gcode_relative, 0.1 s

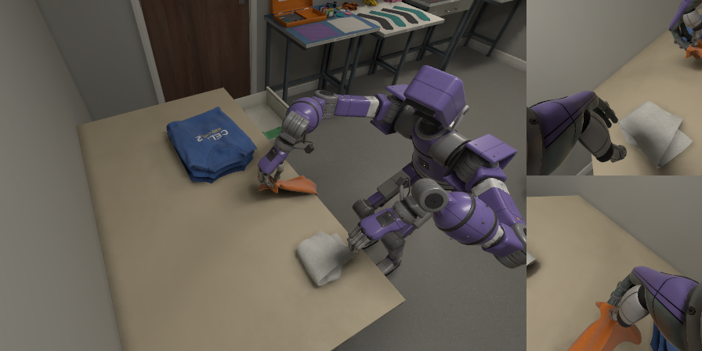R 708 -123 916, -14 0 -99, 99 1 -14, 3, tips 12 41 123, 22 57 125, 5 61 126, -12 54 122. L 618 216 947, 14 -3 -99, -98 17 -14, 43, tips 15 -18 124, 21 -76 126, 4 -76 126, -13 -76 122. Base. Camera 1089 473 1697, -34 -60 -73, -88 48 2

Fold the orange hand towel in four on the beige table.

T1 G91 G1 X0.0 Y0.0 Z0.0 A0.0 B0.0 C0.0 S0.4
T2 G91 G1 X0.0 Y0.0 Z0.0 A0.0 B0.0 C0.0 S42.9
